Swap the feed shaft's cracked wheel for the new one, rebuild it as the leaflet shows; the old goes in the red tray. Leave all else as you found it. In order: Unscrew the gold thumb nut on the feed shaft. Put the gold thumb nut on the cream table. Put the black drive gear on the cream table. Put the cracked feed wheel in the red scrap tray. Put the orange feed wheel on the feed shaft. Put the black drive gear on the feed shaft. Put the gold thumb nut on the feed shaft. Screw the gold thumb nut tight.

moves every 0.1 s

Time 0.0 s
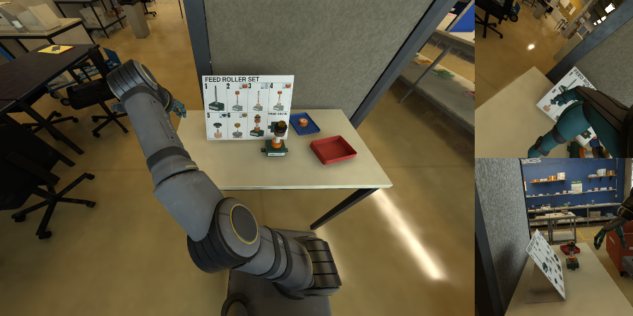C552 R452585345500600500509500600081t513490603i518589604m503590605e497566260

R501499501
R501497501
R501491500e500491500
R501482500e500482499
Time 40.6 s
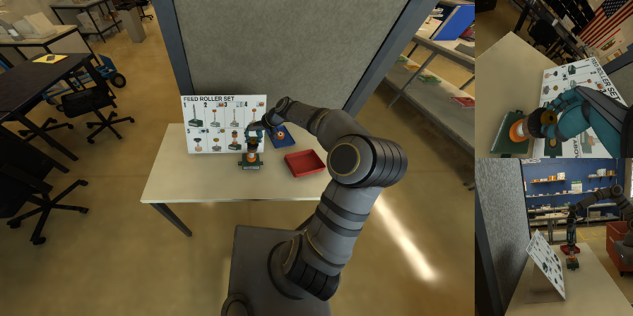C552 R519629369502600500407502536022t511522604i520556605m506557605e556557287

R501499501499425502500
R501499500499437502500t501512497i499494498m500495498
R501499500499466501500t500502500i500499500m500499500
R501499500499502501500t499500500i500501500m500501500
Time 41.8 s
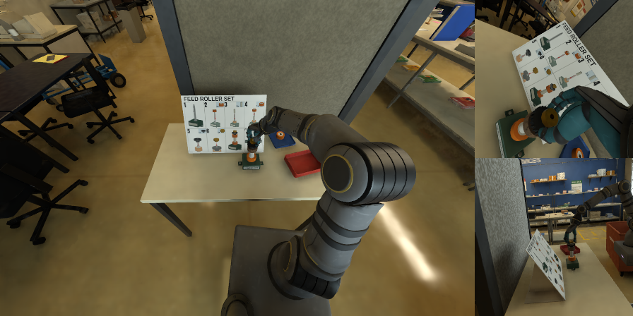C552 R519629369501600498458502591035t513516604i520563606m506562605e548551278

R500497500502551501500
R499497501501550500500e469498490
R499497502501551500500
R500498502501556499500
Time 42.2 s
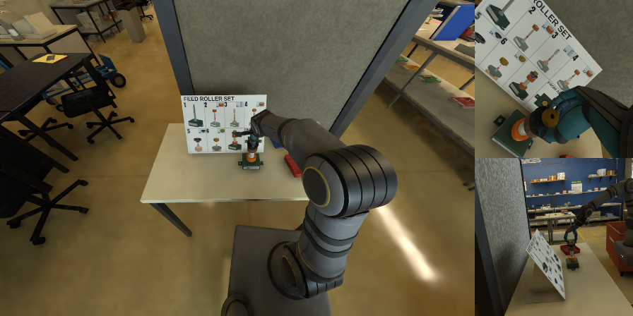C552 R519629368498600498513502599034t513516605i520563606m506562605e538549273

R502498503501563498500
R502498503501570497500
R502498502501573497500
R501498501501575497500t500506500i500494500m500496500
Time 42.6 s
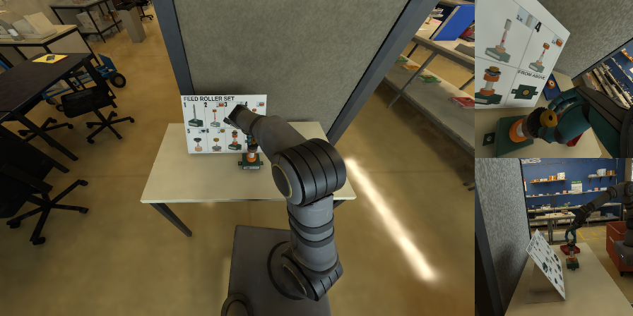C552 R519628369498600499571502571034t513516605i520563606m506562605e528554280

R501499500501575498500
R499499499500564498500i500494500m500496501
R499500499500542498500t501500500i500495500m500496501
R500500499499521499500t501500500m500495500
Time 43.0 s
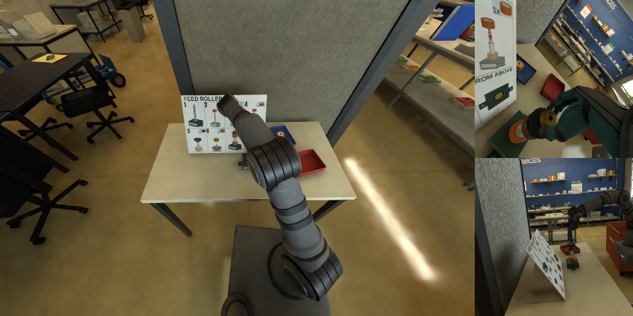C552 R519628369500600500600500503026t512519605i521556606m506558606e519565292

Rt501505499i499498499m499498499
Rt501514497i499495498m499496498
Rt501521494i498492497m499494497
R501499500500498500500t501521493i498490497m500492496
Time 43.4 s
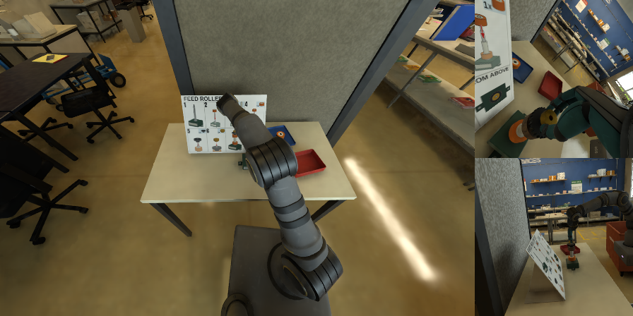C552 R519628369500600500600500499022t513522604i520556605m505556605e519567293

R501499500500486500500t501521494i498489497m500491497
R502499499500470500500t501520494
R502499499500452500500
R502499499500438500500
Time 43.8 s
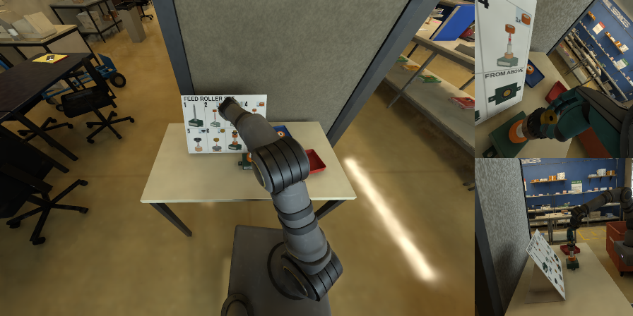C552 R519628369500600500594500533021t513521604i520555605m505556605e521561288

R501499499500430500500
R501499499500427500500
R501499499500428500500
R501500499500431500500
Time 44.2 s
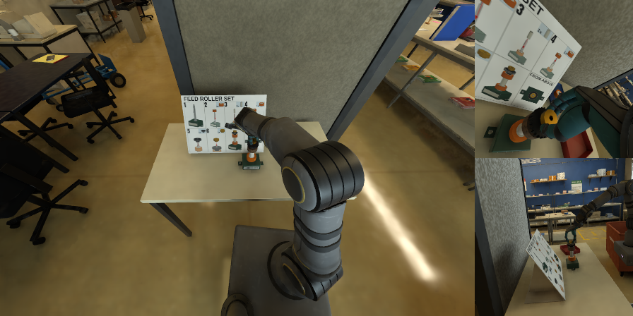C552 R519628369500600499542501591021t513522604i520555605m505556605e531551277

R501500499501437500500t499520494m500492497e534491487
R502499499501443500500
R502499500501448500500
R503500500501449501500
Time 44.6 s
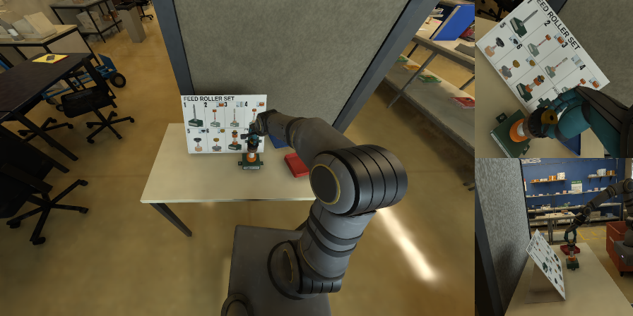C552 R519628368501600499479502598021t511523604i520556605m505557605e541549274

R502500501501447501500
R502499501501443502500
R501499501500436502500
R501499501500431502500
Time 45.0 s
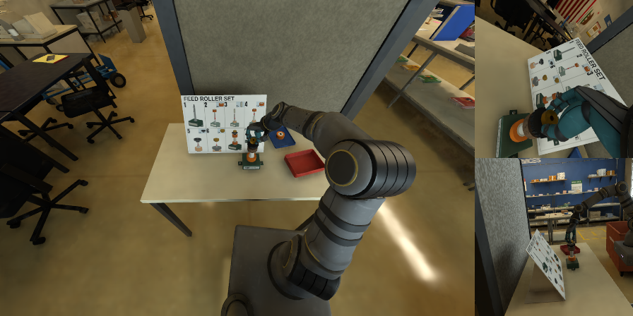C552 R519628369502600499424502565021t511522604i520555605m505557605e551552280

R501499502500427502500
R501499501500425502500
R501499501500425502500
R501499501500431501500t502515496i499493498m500493498
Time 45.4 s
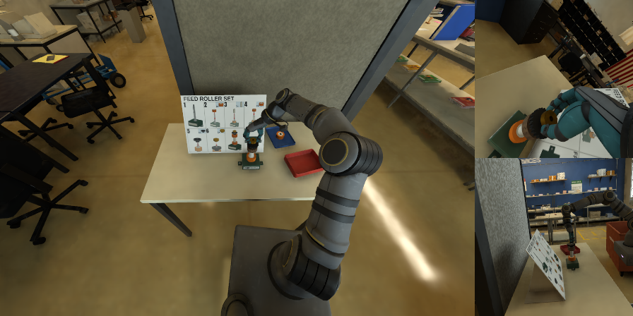C552 R518628369500600500401501488021t511522605i520555605m505556605e559565297

R501500501499457501500t500505499i500498499m500498499
R501500501499490500500t499500500i500501500m500501500
R501499500499526500500t498499500i500501500m500502500
R501499500500550500500t499499500i499502500m500502500
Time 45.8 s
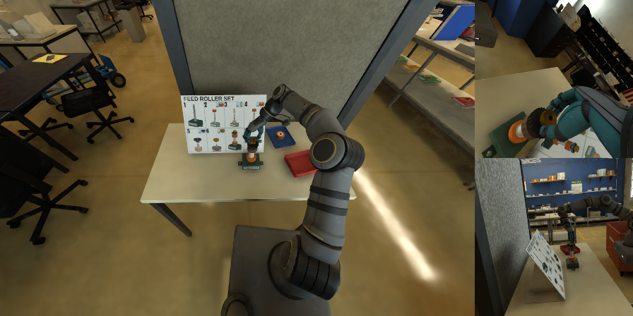C552 R519628369500600500402500479026t511519605i521557605m506558605e558572303

R501499500500565500500t499498500i499502500m500503500
R501500500500570500500t500495500i499506500m500505500
R501500499500572500500t501496500i500505500m500504500
R502500499501572500500t502498500
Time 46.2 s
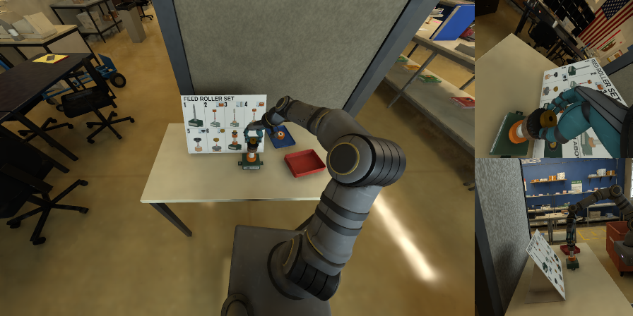C552 R518628369501600499415501553034t511516605i520562605m506563605e556557287

R502500499501566500500
R502499500501560500500
R501498501501554501500
R500498501501551501500
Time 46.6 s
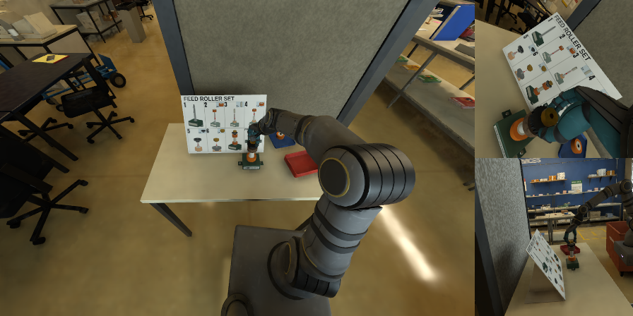C552 R519629369500600498468502595035t512516605i520563605m506563605e546550276

R499498501501549500500
R499498501501550499500e471500495
R500498502501556499500
R500497502502563498500
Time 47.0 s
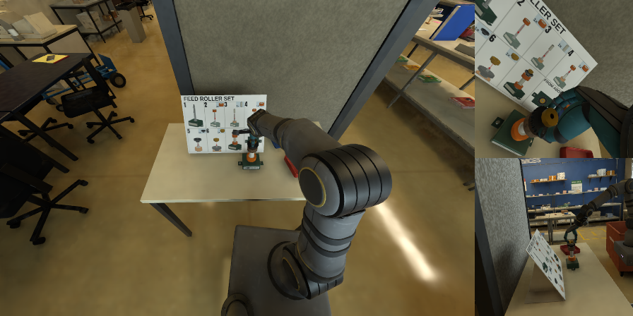C552 R519629368498600498525503597035t512516605i520563605m506563605e537550274

R501497502502569498500
R501497502501572497500
R501498502501573497500
R500499501500573498500t500506500i500496500m500496500
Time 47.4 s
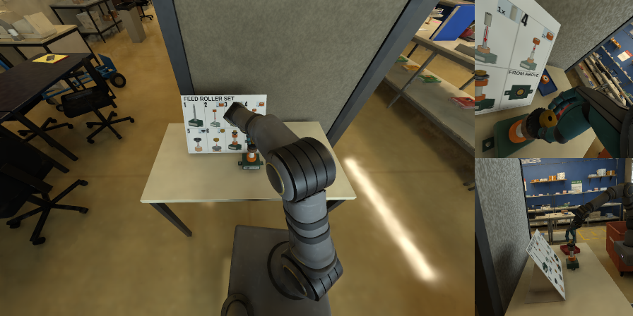C552 R519628369498600500587502550035t512516605i520563605m506563605e526555282

R500500500500573498500t500507500i500495500m500495500
R499500499499565498500t500507500i500495500m500495500
R499500499499538498500t501501500i500495500m500495500
R500500499499505499500t501503499i500499500m500499500
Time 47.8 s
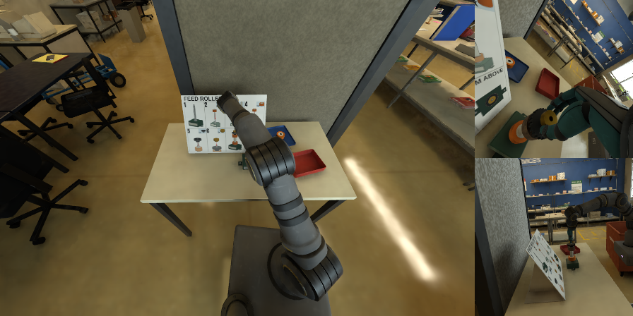C552 R519628369500600500600500490026t511520605i520558605m506558606e518568295

R501499499499471500500t502510497i500497499m500496498
R501499499500448500500t502519495i499494498m499493497
R501499499500435500500t502522493i499491497m499491496
R501498499500429500500t501518495i499493498m500493498
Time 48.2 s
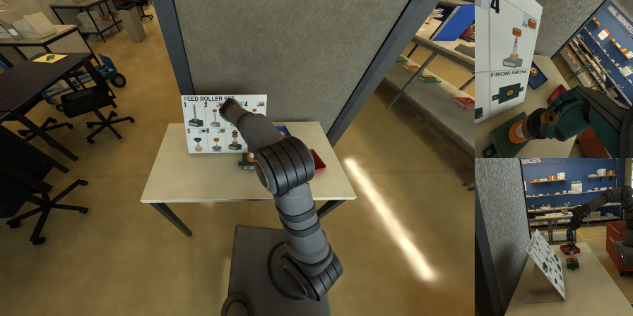C552 R519628369499600500591501542022t514522604i520556605m505557605e522560287

R501498499500427500500t500520494i499492498m500492497
R501498499500428500500
R501499499500432500500
R501499499501437500500i499491498
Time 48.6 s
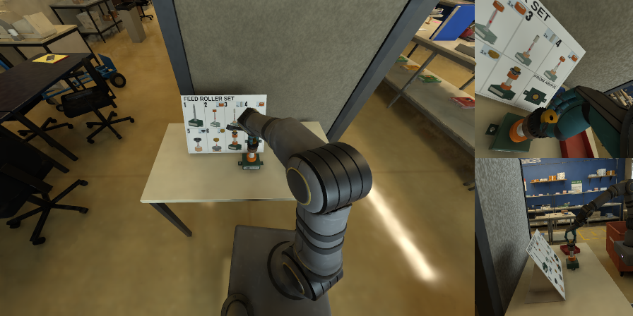C552 R519628369500600498533502594021t514523604i520557605m505558605e533551275

R502499500501442500500
R502498500501447500500
R503498501501450500500t498517494i498491497m500489496e528500506
R503498501501448501500
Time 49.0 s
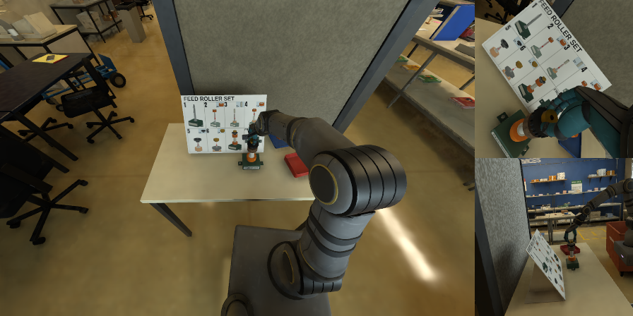C552 R519628368501600499474502597021t514524604i521557605m505558605e541549274

R502498501501444501500
R502498502500439502500
R501497502500433502500
R501497502500430503500
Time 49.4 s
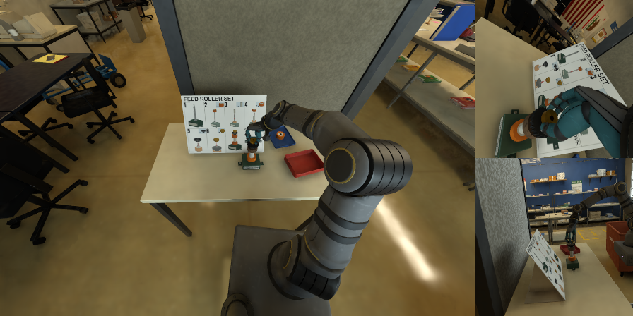C552 R519628369502600499419502558021t513523604i520556605m505558605e551553282

R501497502500428503500
R501497502500427503500t497518494i499492498m500491497
R501497501500427502500
R501499501499436501500
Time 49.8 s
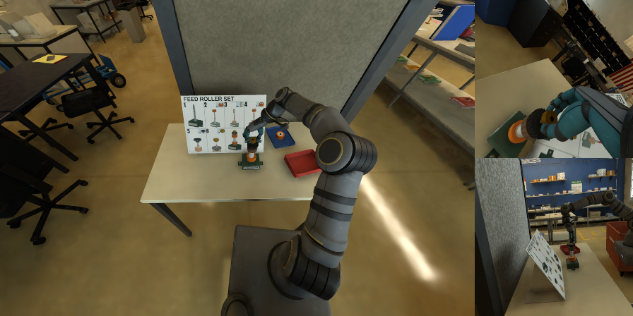C552 R518628369500600501402500481021t512523604i520555605m505558605e558566298

R502500501499457501500
R501500501499478500500
R501500500
hold
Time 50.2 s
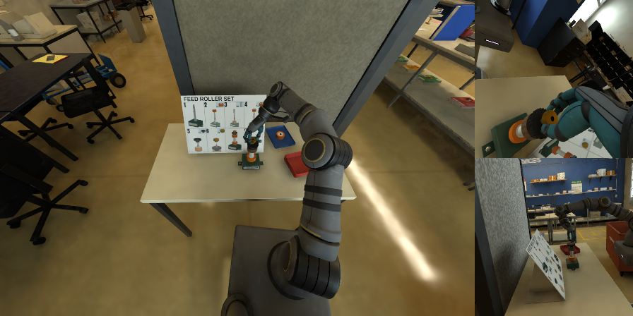C552 R519628369500600500411500455021t511523604i520555605m505558605e555576307

hold
R500487501
R498475501500503501500
R494474501500509501500
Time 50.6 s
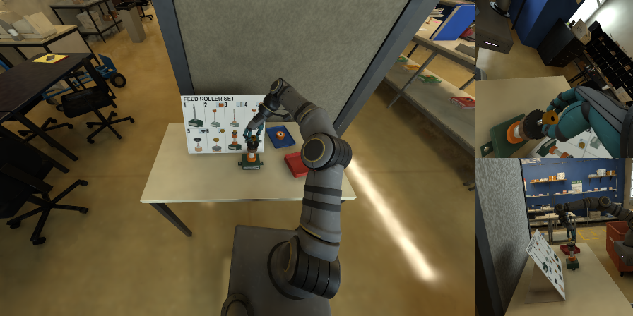C552 R518623369500600500410500456021t509523604i520555605m505559605e555575306

R490482499500516501500t501515496i499495499
R488492499499521500500t502513497i499496499m501491497
R486497499499524500500t502515496i499495499m500490497
R485500499500525500500t503518494i498494498m500489496
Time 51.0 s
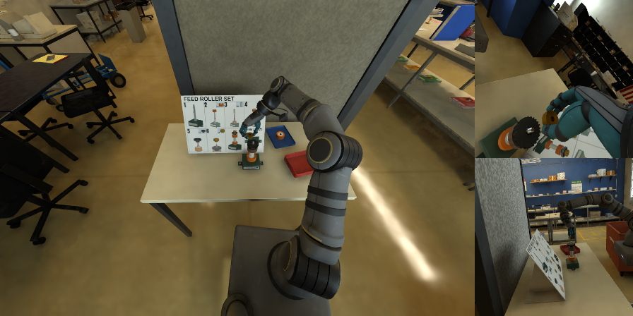C552 R514621369500600500403500478021t510523604i520555605m506558605e555570302

R485502499500525500500t503519494i498493498
R485502500500525501500
R485502500500524501500
R485502500500524500500
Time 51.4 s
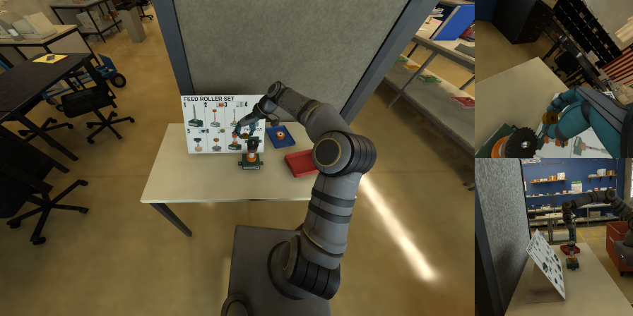C552 R509621369500600499400500506021t510523604i520555605m505558605e554563296

R485501499500524500500
R485501499501524500500
R485501499501525500500t502516495i499494498m500490496
R485502499501525500500t502514496i499495499m500491497
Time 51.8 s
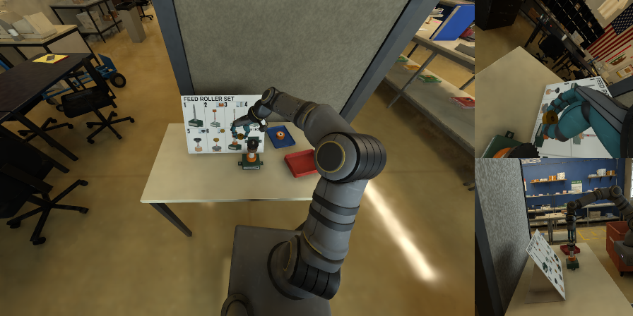C552 R504622368500600500406500533021t510523604i520555605m506558605e552558290

R484502500500525500500t502513497
R484502500500524501500
R485502500500524500500
R485502499500524500500
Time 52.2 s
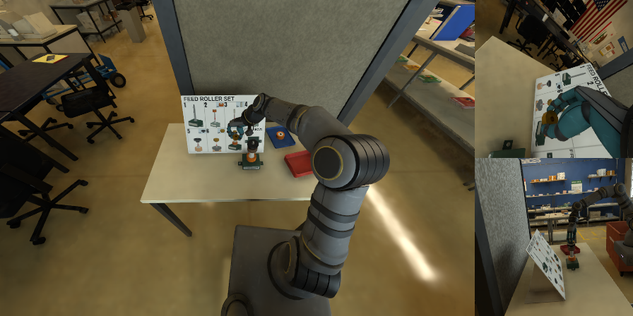C552 R499623368500600499418500557022t511523604i520555605m506558605e547555286

R485502499500524500500t501513496m500492497
R484502499500524500500
R484502500501524500500t502515496m500491497
R485507500501524500500t502514496m500492497
